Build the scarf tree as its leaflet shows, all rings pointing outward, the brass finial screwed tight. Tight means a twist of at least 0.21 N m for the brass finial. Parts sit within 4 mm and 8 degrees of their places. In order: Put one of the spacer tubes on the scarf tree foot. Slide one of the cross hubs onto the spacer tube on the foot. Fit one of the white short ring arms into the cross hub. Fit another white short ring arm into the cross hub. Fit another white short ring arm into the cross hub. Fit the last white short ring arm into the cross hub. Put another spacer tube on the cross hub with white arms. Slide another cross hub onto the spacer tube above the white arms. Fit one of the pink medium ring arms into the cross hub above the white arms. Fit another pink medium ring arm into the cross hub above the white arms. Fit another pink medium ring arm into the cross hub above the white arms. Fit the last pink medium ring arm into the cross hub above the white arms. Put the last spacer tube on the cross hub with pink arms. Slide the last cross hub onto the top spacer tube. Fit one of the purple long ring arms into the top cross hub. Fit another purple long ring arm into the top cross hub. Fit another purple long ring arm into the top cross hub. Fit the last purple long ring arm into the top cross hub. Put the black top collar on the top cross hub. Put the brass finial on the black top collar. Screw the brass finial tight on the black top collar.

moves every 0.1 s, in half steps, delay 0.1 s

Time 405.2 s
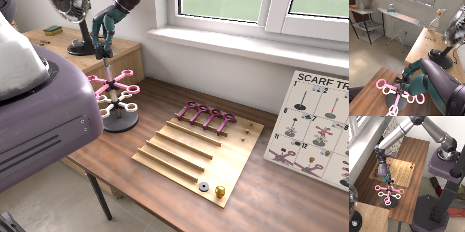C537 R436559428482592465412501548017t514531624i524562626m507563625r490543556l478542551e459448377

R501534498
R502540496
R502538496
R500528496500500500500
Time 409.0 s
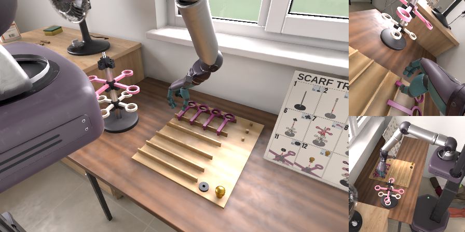C537 R499621424498600496416501554029t515525624i524569625m506569625r490540566l478539559e497494378

R501504498503500499500
hold
hold
hold
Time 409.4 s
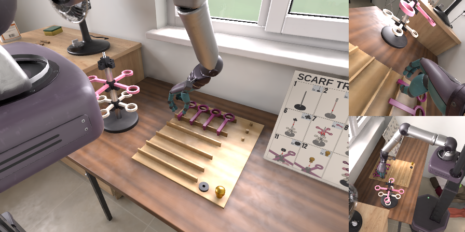C537 R499623424499600497416501554029t515525624i524569625m506569625r490540566l478539559e498496378

hold
R502510501
R505522503
R505530503
R503528499
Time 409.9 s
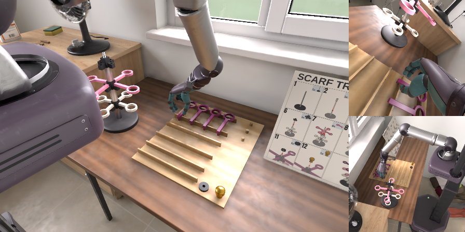C537 R500625425499600497416501554029t515525624i524569625m506569625r490540566l478539559e498498378

R501518498
hold
hold
hold
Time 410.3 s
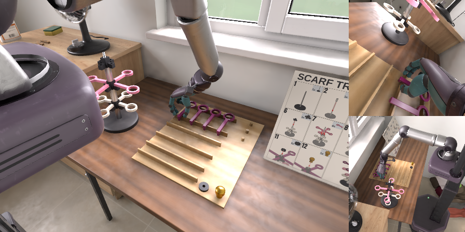C537 R500629425498600497416500554029t515525624i524569625m506569625r490540566l478539559e498502378

Rt500505500i500495500m500495500
hold
R501498498t500505500i499495500m500495500
Rt500505500i499495500m500495500
Rt500504500i500495500m500495500
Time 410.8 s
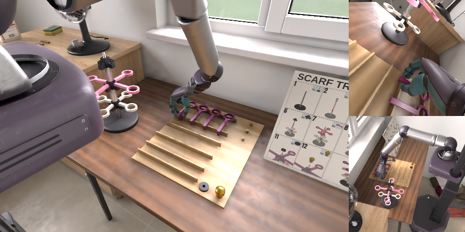C537 R500629425499600497416501554020t515529625i524564625m506564625r490540566l478539559e498502378

R499498497t500505500i500495500m500495500
Rt500505500i500495500m500495500
Rt500505500i500495500m500495500
Rt500502500i500499500m500499500
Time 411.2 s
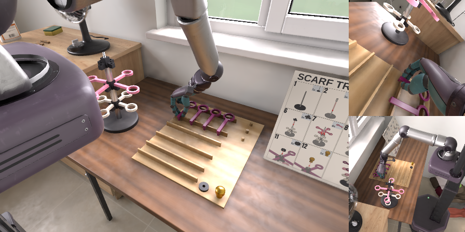C537 R500629425499600497416501554010t515533625i524559626m506559626r490540566l478539559e498502378

Rt500507497i499497498m500498498r500500499
Rt501513495i499495497m499495497r500500497l501500497
Rt501516494i499493497m499493496
Rt501514495r500500497
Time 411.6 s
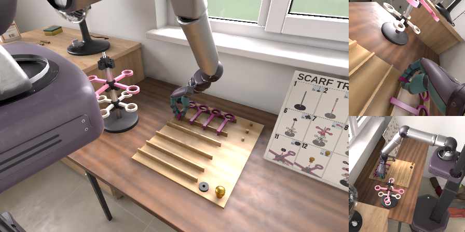C537 R500629425499600497416501554008t515535624i524558625m506558625r490540565l479539559e498502378

Rr500500497l501501497
hold
Ri498493498r500500497
Rr500500497l500500498
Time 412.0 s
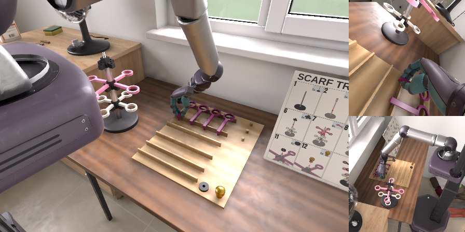C537 R500629425499600497416501554007t515535624i524558625m506558625r490540561l479540555e498502378

hold
Rr500501497l500500498
hold
R499494497
R499476497r499501499l500501499
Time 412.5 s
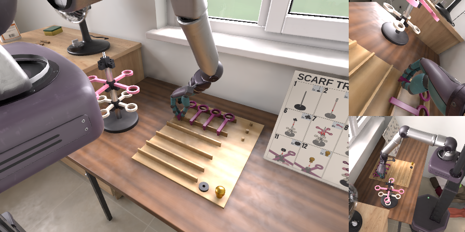C537 R500629425499600497416501554007t515535624i523558625m506558625r490541557l479540552e498502378

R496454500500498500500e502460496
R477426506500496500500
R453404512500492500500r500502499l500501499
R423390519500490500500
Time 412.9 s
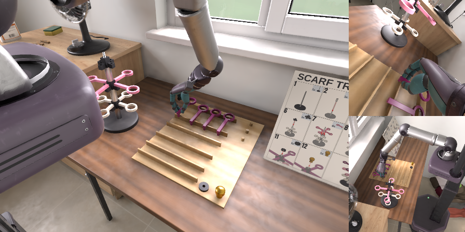C537 R499623425499600497415501553007t515535624i523558625m506558625r490541557l478541551e498496378

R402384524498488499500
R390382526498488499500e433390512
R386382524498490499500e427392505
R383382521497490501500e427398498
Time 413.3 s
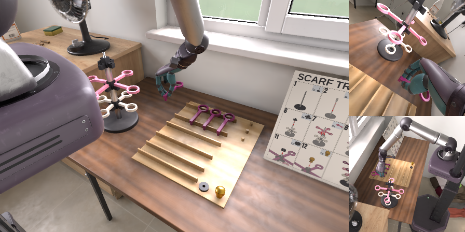C537 R485604429500600496412502548007t515535624i523558625m506558625r490543556l478542551e488477380

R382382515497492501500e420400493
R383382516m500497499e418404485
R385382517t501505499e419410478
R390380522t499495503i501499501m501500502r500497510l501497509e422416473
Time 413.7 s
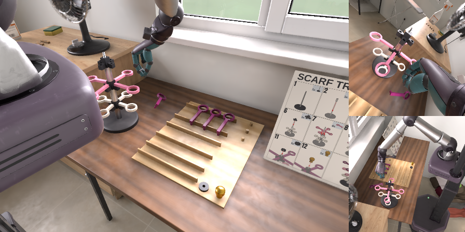C537 R465584433500600495410502544000t516544621i523553624m506552623r490543556l478542551e475460379

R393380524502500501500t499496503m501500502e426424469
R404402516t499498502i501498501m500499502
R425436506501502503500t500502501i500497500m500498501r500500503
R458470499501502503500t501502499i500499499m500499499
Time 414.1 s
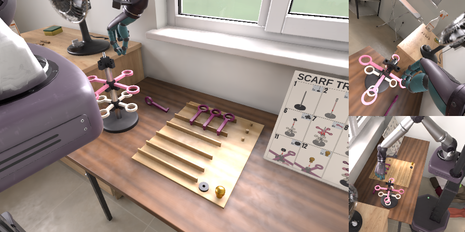C537 R447565437500600496410502544000t515540624i524553625m507553625r490540565l479539559e463446374

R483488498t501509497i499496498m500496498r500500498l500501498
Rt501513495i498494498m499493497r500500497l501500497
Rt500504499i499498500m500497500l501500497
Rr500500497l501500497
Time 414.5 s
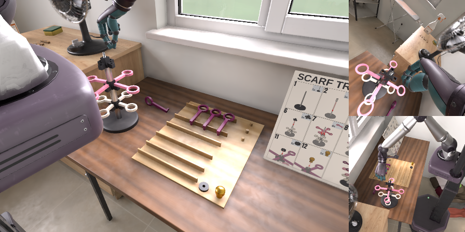C537 R441561438499600496410501544000t515543623i524551625m506551625r490540564l479539558e460443372

R504500497499502502500t501502499m500499499
R513506500495510506500t500498500i500502500m500503499r500500499l500501500
R529512506491522513500t500492500i501510501m500510500r500500502l500500502
R548524511485538524500t500488501i501511501m500512501r500499503
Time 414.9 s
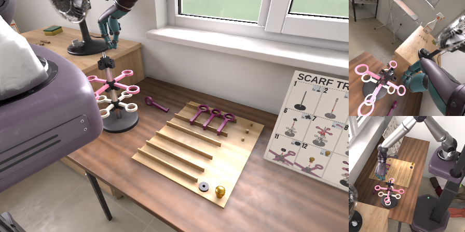C537 R442561438497600495412500547000t515541624i523552625m506552625r490540562l479539556e460444373

R566534516481552533500t500489501i500511500m500511501r500500502
R581548517477568544500r500500502l500500502
R589560515478578552500t500497500
R588576508482588556500r500500502l500500502e620588499
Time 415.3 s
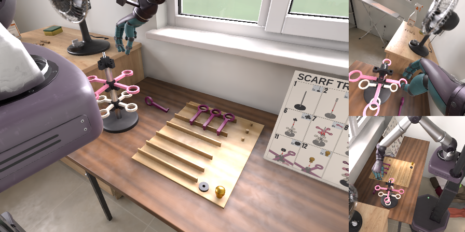C537 R452568441475596488432491572019t515530625i523564625m507565626r490540565l479539558e469451376

R580590501488592554500e627594485
R570608496493596544500
R562620494493596530500
R553626498492592516500
